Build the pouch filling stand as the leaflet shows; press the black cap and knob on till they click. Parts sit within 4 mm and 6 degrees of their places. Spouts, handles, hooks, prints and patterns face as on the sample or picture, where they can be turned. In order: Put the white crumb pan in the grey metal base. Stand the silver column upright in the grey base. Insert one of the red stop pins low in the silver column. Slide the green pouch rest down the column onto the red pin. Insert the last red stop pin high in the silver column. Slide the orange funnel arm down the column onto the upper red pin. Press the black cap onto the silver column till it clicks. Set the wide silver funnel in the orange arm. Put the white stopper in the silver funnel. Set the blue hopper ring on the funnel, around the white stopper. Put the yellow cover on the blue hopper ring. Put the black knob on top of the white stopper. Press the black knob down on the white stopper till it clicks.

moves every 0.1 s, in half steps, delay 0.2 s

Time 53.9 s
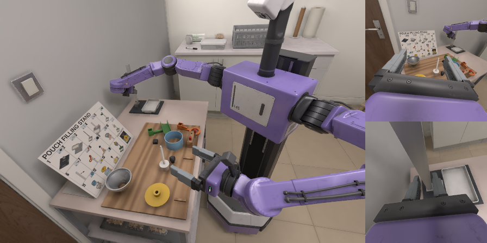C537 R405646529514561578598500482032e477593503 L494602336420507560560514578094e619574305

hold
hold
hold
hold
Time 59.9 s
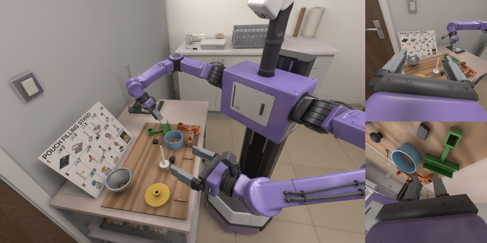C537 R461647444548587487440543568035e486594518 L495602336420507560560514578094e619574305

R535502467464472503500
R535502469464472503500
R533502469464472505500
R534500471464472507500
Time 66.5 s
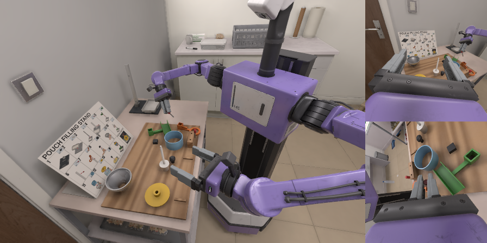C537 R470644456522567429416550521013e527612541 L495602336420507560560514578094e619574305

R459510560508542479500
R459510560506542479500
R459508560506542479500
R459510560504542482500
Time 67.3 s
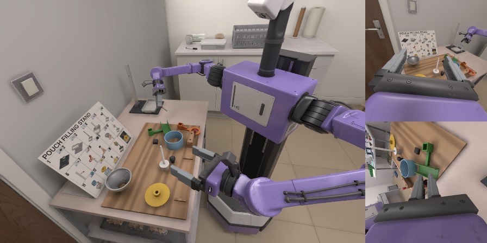C537 R454647479500569428456564562013e535613542 L495602336420507560560514578094e619574305

R465510559500542482500
R465510561498542482500
R467510561496544482500
R467510561496544482500
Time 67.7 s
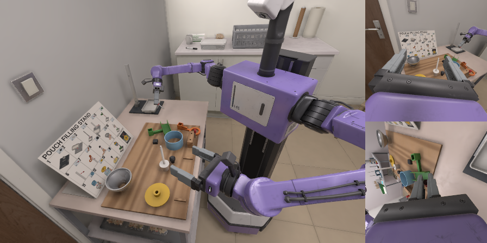C537 R448649489491570429479568570013e536613542 L494602336420507560560514578094e619574305

R469510561495544484500
R469508563495542484500
R469510563493542485500
R471510563493542485500
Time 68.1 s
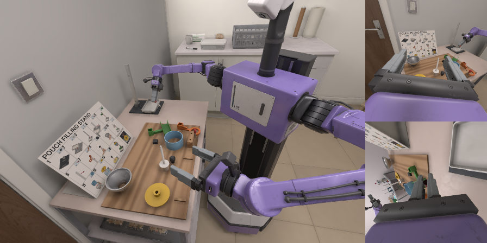C537 R443651500479569431506571570013e538614542 L495602336420507560560514578094e619574305

R473510561491544485500
R473508562489544485500
R473508562487544485500e504504500
R473508562487542487500
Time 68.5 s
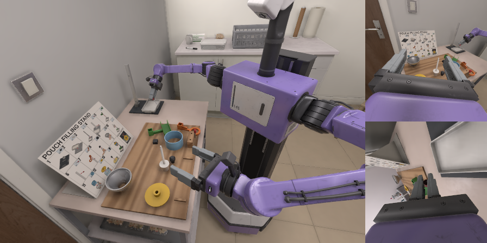C537 R437652512468568434531573561013e539616542 L494602336420507560560514578094e619574305

R475510560487542487500
R475508560485542489500
R477508562483542489500
R477508562483542489500
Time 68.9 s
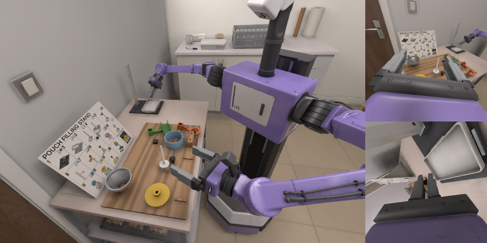C537 R432654524455566439553574541013e539618541 L495602336420507560560514578094e619574305

R477506562481542490500
R477506560481542492500
R479506558479540492500
R481506556479538494500
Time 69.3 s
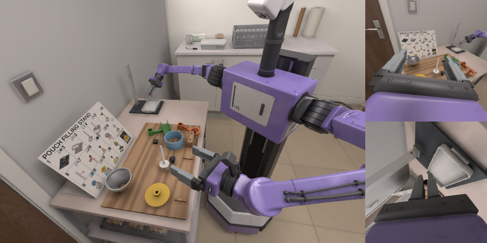C537 R428656536444562445566574516013e539620541 L495602336420507560560514578094e619574305

R482504548482532496500
R485502537486526495500
R490502525490518497500
R495500516494510499500
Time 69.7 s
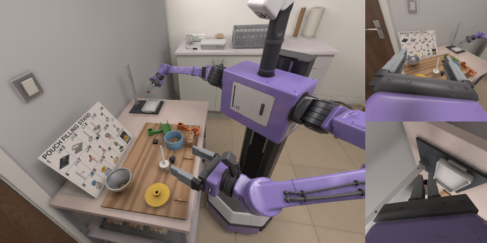C537 R425656544436558450569572495013e538622540 L495602336420507560560514578094e619574305

R499500508
R498500504500502500500
hold
hold
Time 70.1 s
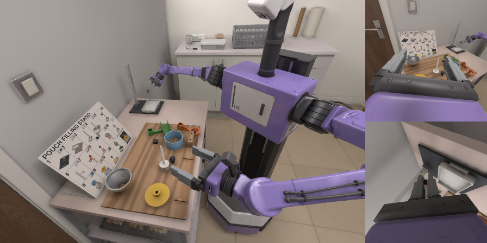C537 R424657547433557452569571488013e538623540 L495602336420507560560514578094e619574305

hold
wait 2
R484508501
R466518501
R448528502
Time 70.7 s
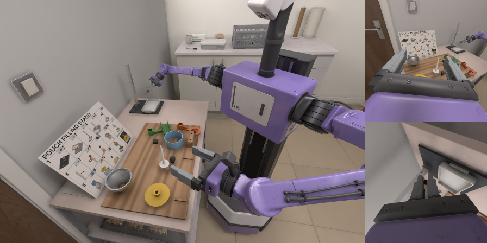C537 R423657547433557452569571488013e537623540 L495602336420507560560514578094e619574305

R440534503500502500500
R440534503
R446530503
R458524502
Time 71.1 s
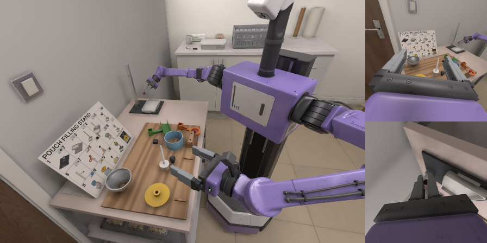C537 R413663547433557452569571487013e526624538 L494602336420507560560514578094e619574305

R468516501
R482508496
R491502489
R497500486
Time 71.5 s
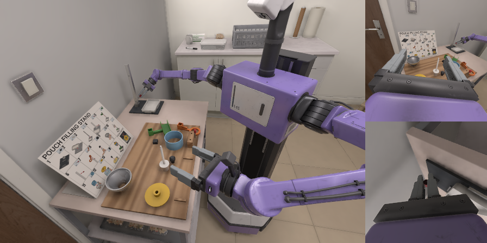C537 R407666547433557452569571487013e517623535 L494602336420507560560514578094e619574305

R499500486
R497500486
R497500486
R499498490
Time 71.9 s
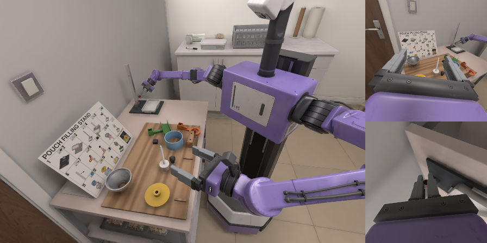C537 R406666545433557453569571487013e518624535 L495602336420507560560514578094e619574305

hold
hold
R500500500
hold
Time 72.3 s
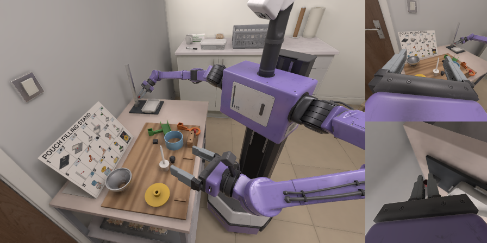C537 R406666544433557453569571487013e519624535 L494602336420507560560514578094e619574305

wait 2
R499500484
R495500468
R493500460
R493498464
R495498470
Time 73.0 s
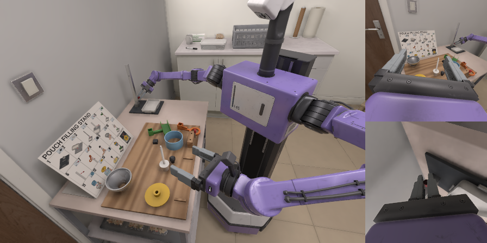C537 R405666540433557453569571487013e519625535 L495602336420507560560514578094e619574305

R498500476
R499500484
R499500494498500500513
hold
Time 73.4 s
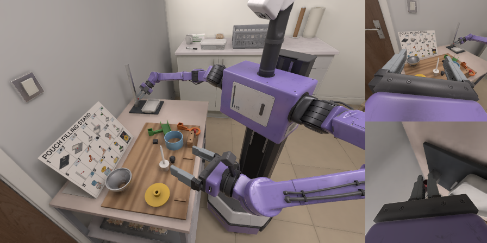C537 R404666535433557453569571487013e521626535 L495602336420507560560514578094e619574305

hold
hold
hold
hold
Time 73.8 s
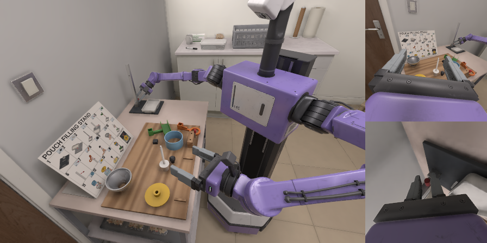C537 R404666535433556452569571487025e521626535 L495602336420507560560514578094e619574305

hold
hold
hold
hold
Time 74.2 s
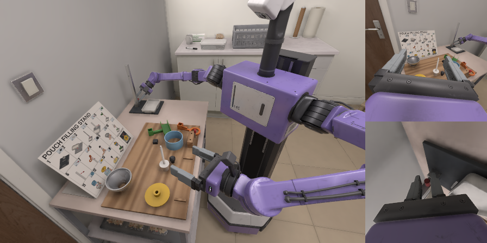C537 R404666535433556452569571487025e521626535 L495602336420507560560514578094e619574305

hold
hold
hold
hold
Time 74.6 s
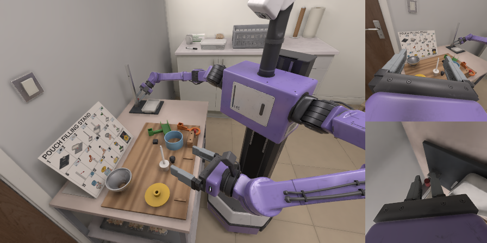C537 R404666535433556452569571487025e521626535 L495602336420507560560514578094e619574305

hold
hold
hold
hold
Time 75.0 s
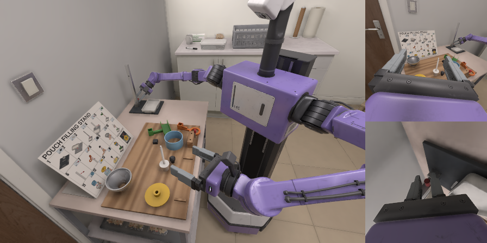C537 R404666535433556452569571487025e521626535 L495602336420507560560514578094e619574305

hold
hold
hold
hold
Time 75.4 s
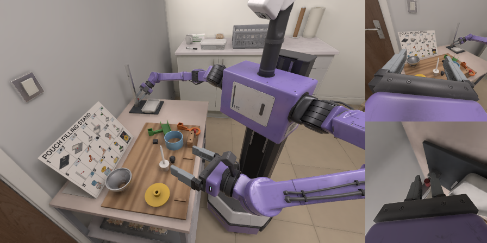C537 R404666535433556452569571487025e521626535 L495602336420507560560514578094e619574305

hold
hold
hold
hold
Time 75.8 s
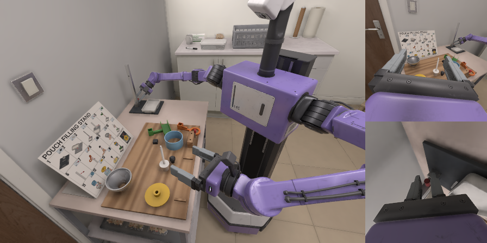C537 R404666535433556452569571487025e521626535 L495602336420507560560514578094e619574305

hold
hold
hold
hold
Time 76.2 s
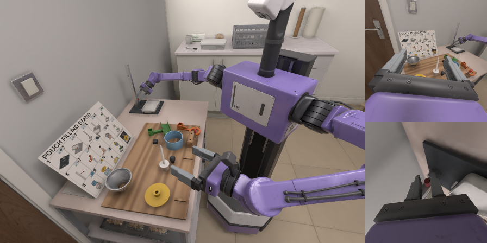C537 R404666535433556452569571487025e521626535 L495602336420507560560514578094e619574305

hold
hold
hold
hold
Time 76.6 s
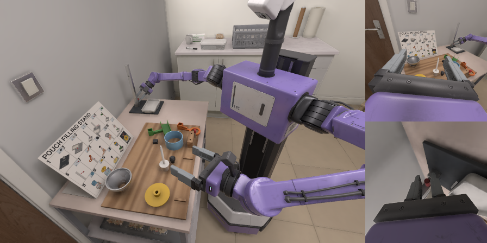C537 R404666535433556452569571487025e521626535 L495602336420507560560514578094e619574305

hold
hold
hold
hold
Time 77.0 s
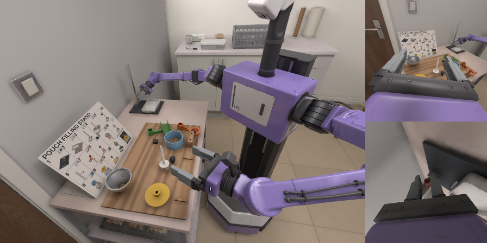C537 R404666535433556452569571487025e521626535 L495602336420507560560514578094e619574305

hold
hold
hold
hold
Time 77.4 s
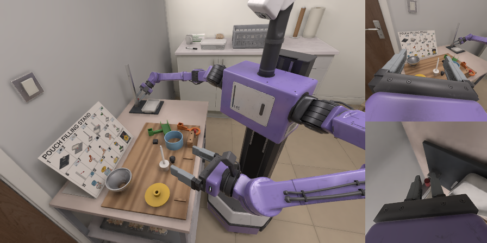C537 R404666535433556452569571487025e521626535 L495602336420507560560514578094e619574305

R513484507
R526466518502500500524e527484514
R544448526504498502500e544478520
R555442527506496501500
